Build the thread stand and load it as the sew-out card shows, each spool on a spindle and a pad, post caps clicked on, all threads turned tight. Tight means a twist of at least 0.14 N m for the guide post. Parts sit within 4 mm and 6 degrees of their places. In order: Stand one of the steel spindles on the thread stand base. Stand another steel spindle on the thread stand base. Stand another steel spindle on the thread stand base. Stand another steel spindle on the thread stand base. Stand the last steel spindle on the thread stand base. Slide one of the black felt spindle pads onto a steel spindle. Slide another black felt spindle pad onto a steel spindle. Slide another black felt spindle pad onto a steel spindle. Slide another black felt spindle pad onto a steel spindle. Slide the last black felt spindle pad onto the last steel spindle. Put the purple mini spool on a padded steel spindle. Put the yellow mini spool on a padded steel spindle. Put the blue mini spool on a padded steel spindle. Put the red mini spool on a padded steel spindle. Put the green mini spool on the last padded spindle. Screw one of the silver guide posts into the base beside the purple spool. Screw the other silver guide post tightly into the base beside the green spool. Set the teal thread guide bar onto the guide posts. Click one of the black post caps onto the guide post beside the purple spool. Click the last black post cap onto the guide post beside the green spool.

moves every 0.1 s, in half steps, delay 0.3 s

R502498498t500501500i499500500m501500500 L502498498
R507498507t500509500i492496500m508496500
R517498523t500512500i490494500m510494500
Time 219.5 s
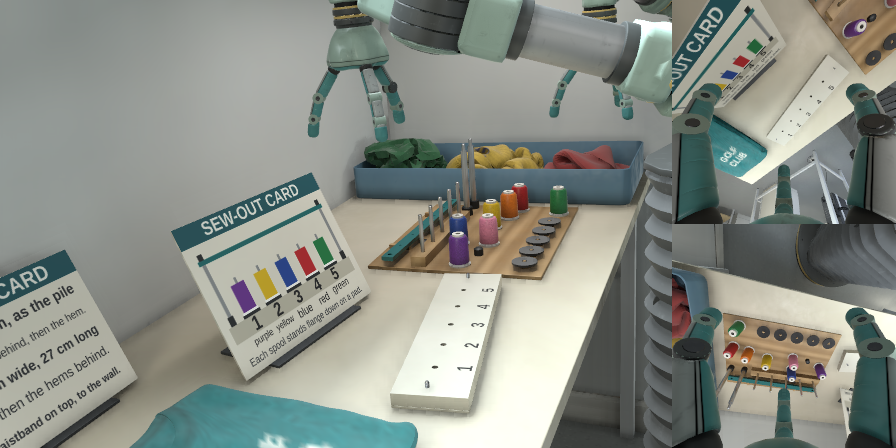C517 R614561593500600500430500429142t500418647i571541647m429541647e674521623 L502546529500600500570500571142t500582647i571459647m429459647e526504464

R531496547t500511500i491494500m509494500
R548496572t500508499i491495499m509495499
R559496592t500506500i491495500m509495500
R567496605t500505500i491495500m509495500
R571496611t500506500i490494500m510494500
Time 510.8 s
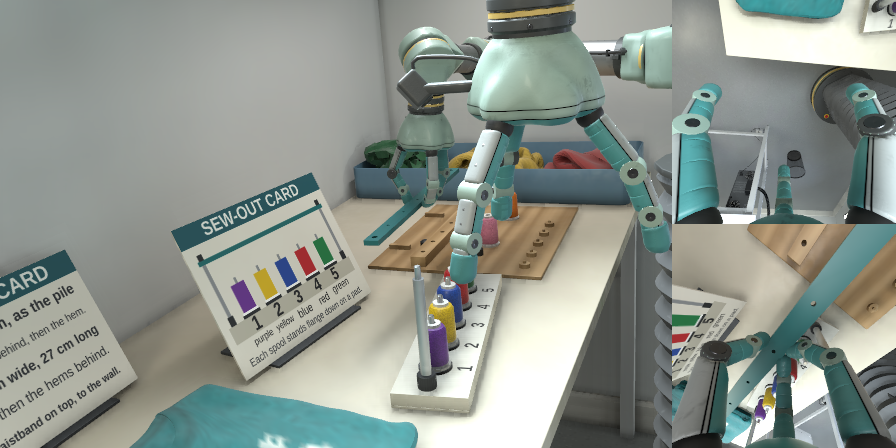C517 R525583547491600503593510465016t500473647i505507644m489506642e578535599 L531546384500600500487500599142t500582647i571459647m429459647e596505362

R514454377499494504500
R514454379
R513462381500496502500
R514472389500496502500
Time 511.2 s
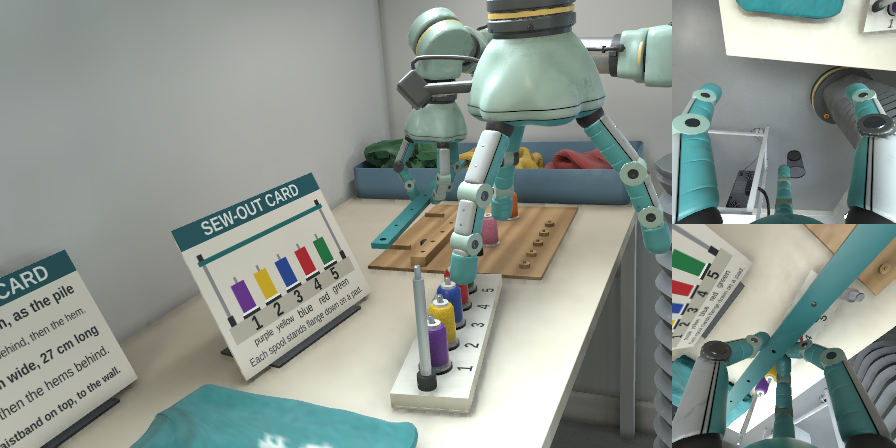C517 R526576526488599504594512468017t500473647i505508644m488506643e567530586 L531546383500600500487500599142t500582647i571459647m429459647e596505362

R512494417
R507510451500498502500
R505516481
hold
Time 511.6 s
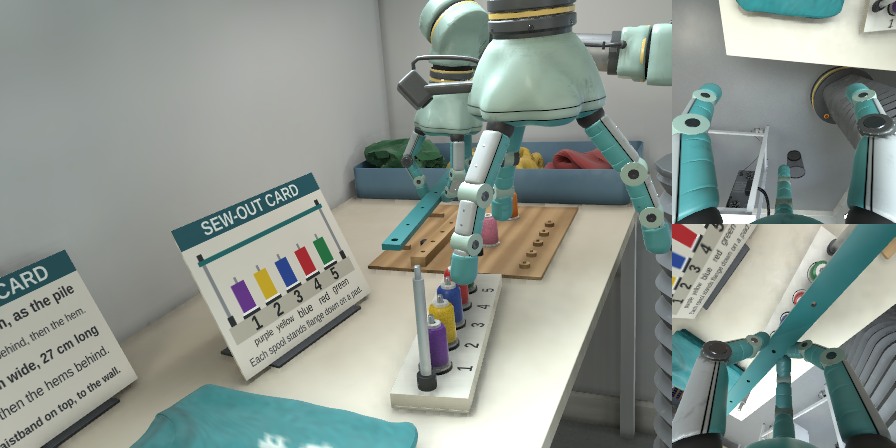C517 R528570505487599504595513470017t500473647i505508644m488506643e558526571 L531546383500600500487500599142t500582647i571459647m429459647e596505362

hold
hold
R502496500
hold
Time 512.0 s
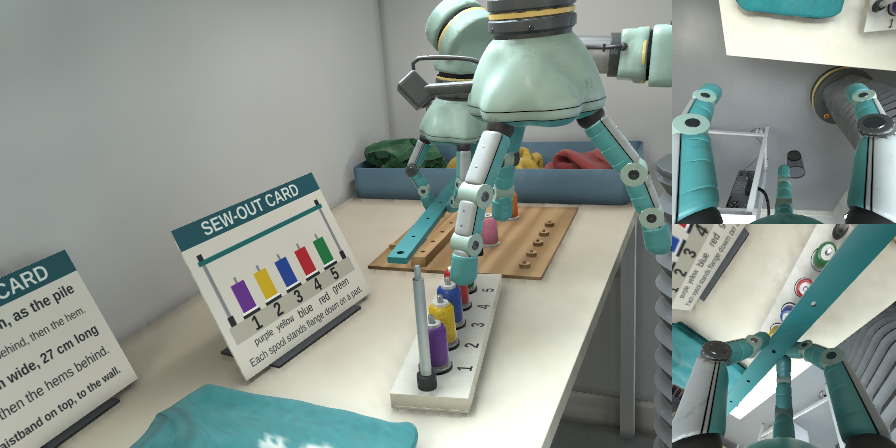C517 R529572501487599504595514471017t500473647i505508644m488506643e556527565 L531546383500600500487500599142t500582647i571459647m429459647e596505362

hold
hold
R501498504
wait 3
R505502507498494500500m499490498
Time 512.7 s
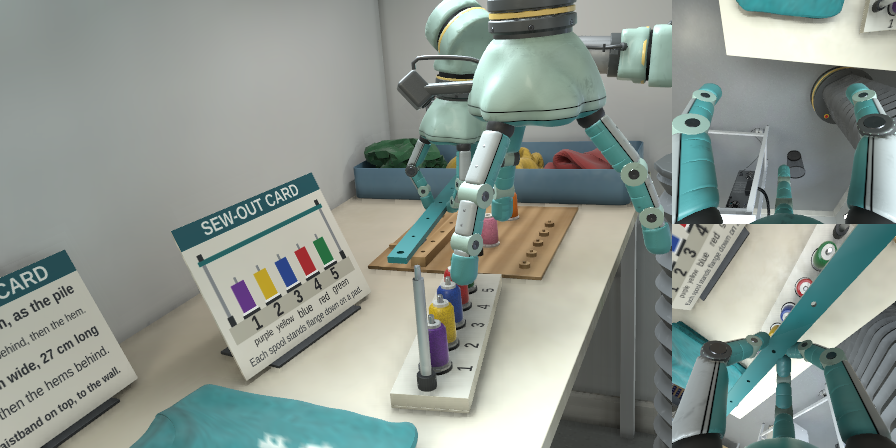C517 R529572501487599504595514471017t500473647i505508644m488506643e556527565 L531546383500600500487500599142t500582647i571459647m429459647e596505362

R507508509498488502500
R506514511493484503500
R506516511493486503500
R505512507
R503508505
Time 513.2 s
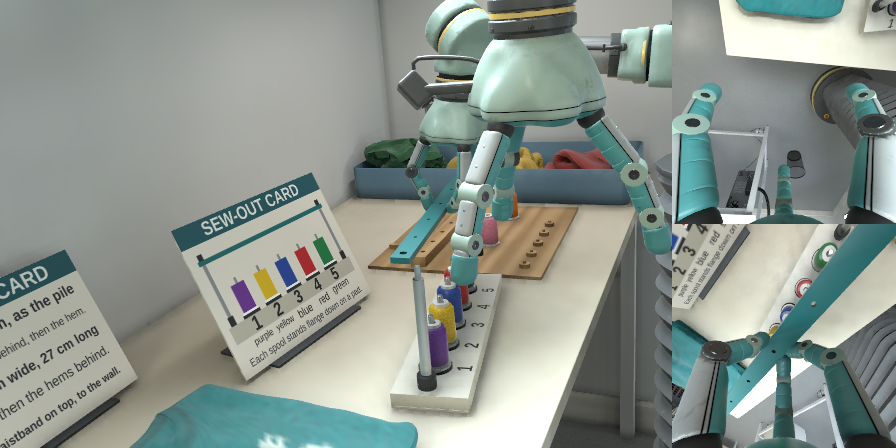C517 R529573502486599503595514473016t500473647i505508644m489506643e556528567 L531546383500600500487500599142t500582647i571459647m429459647e596505362

hold
hold
hold
hold
